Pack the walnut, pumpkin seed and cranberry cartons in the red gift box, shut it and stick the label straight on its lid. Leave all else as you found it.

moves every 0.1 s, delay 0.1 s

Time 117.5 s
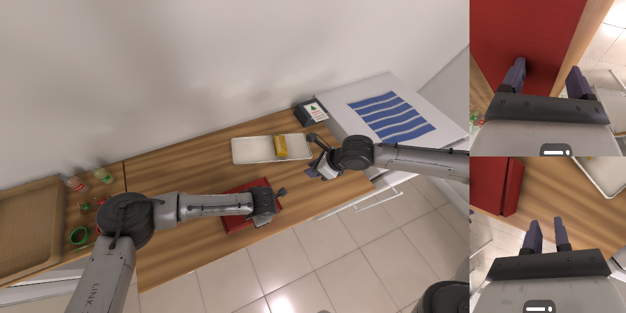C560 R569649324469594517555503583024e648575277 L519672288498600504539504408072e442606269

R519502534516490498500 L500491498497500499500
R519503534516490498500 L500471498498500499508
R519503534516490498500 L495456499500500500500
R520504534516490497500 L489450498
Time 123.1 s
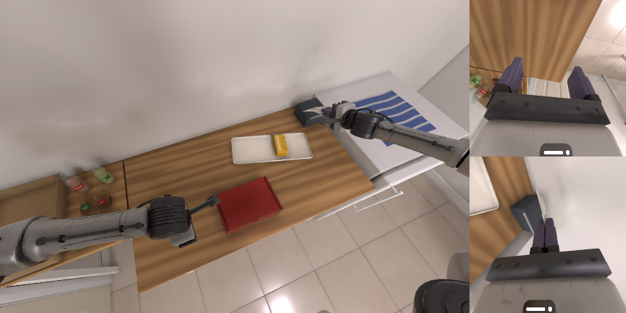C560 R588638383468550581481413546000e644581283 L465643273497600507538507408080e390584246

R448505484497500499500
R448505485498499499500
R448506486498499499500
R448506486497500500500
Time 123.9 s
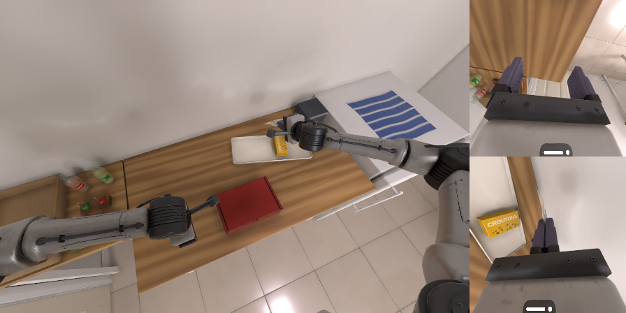C560 R543642369469556577479417552000e627595298 L465643273497600507538508408080e390584246

R448506486497499499500e464516520
R448506485497499499500e462515519
R449505485498500499500e460516517
R449505485498500499500e457516515
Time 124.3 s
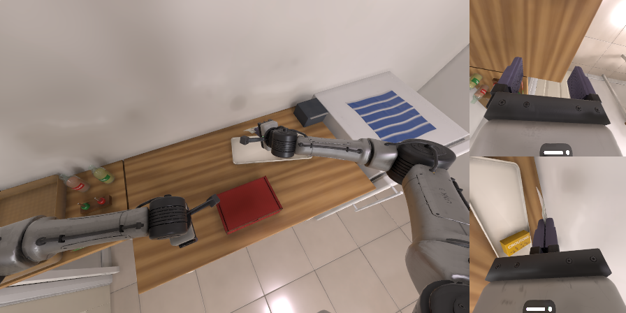C560 R521645363470560574477420555000e612602306 L465643273497600507538508408080e390584246

R449504485497500499500e456514514
R450503485497500499500
R458502487498500499500
R469501490
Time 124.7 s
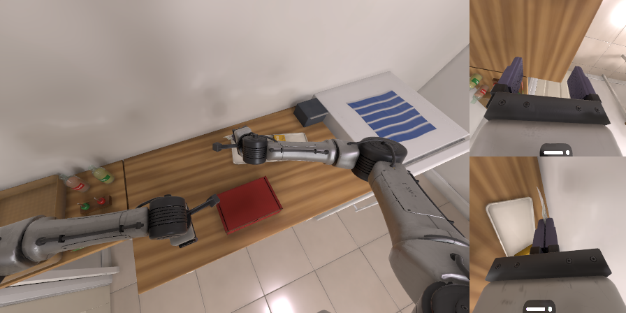C560 R499646356471563572476422558000e593609311 L465643273497600507538508408080e390584246

R484500494499500500500
R494500497
R499500500
hold
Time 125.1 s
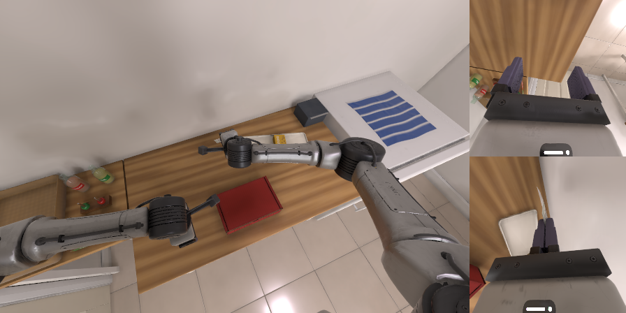C560 R490647353471564571476423559000e585611313 L465643273497600507538508408080e390584246

hold
hold
R500500500
B494500500
B483500500
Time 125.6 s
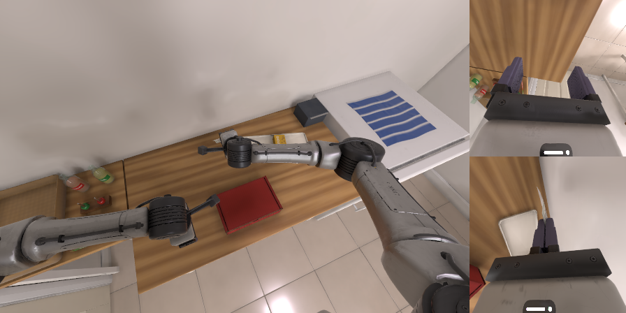C560 R490647353471564571476423559000e585611313 L465643273497600507538508408080e390584246

B469500500
B456501500
B447501501
B441501501
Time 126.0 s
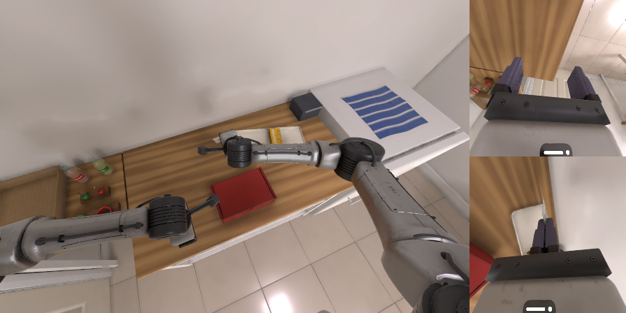C560 R490647353471564571476423559000e584611315 L465643273497600507538507408080e389584248

B438501501
B437501500
B441501500
B447501500
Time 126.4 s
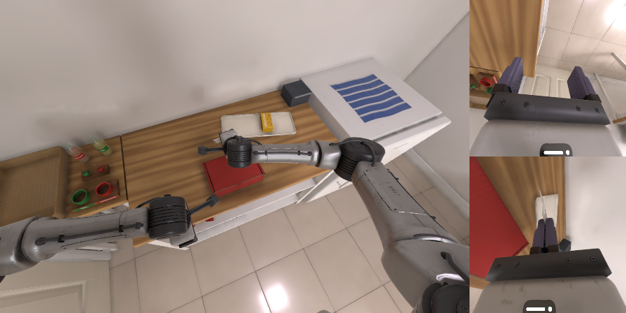C560 R490647353471564571476423560000e583611316 L465643272497600507538507408080e388584249

B456501501
B467501501
B479500500
hold
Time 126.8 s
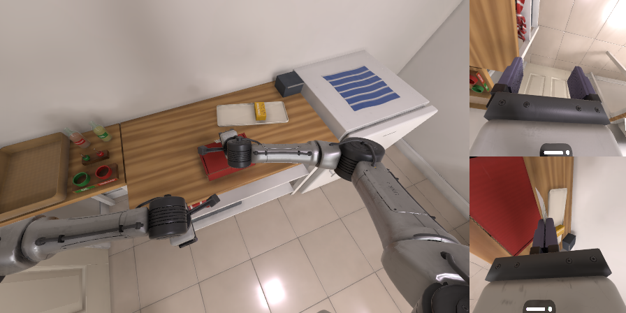C560 R490647353471564571476423560000e584611314 L465643272497600507538507408080e389584247

hold
hold
hold
hold
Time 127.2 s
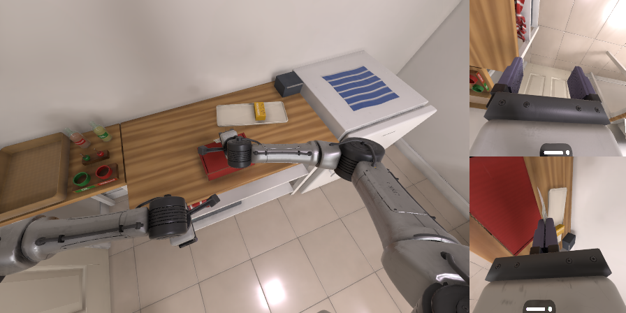C560 R490647353471564571476423559000e585611312 L465643273497600507538508408080e390584246

hold
hold
R501510499
R503519498
